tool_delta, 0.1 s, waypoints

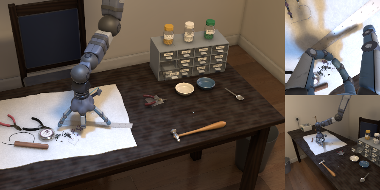R -217 1170 1369, 0 100 0, 8 0 -100, 1, tips 0 -9 133, 101 0 140, 0 8 133, -99 0 141. Base. Camera 1202, 1 60 80, 100 -2 0

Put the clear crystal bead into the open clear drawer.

R500500497500500502499t500504497i498500501m500494496r504500502 B500500500
